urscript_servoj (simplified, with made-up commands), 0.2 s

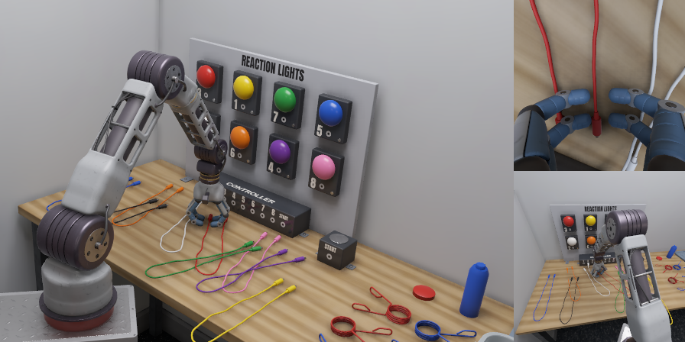R joints 42 36 105 0 38 -116, 720 -370 -3, 0 -1 -100, 28 96 0, 22, tips 18 -18 130, 18 19 130, -18 19 130, -18 -19 130. Torso joints 301. Base. Camera -925 -73 893, 89 -24 -39, -23 -97 8
servoj([0.7367, 0.6350, 1.8398, -0.0028, 0.6590, -2.0255])
rq_move(211)
set_thumb([0.018, -0.018, 0.130])
set_index([0.018, 0.019, 0.130])
set_middle([-0.018, 0.019, 0.130])
set_ring([-0.018, -0.019, 0.130])
set_torso([0.301])
set_base([0.000, 0.000, 0.0000])

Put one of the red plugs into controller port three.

servoj([0.7374, 0.6387, 1.8406, -0.0026, 0.6555, -2.0263])
rq_move(227)
set_thumb([0.018, -0.014, 0.130])
set_index([0.018, 0.014, 0.130])
set_middle([-0.018, 0.014, 0.130])
set_ring([-0.018, -0.014, 0.130])
set_base([0.000, 0.000, 0.0002])
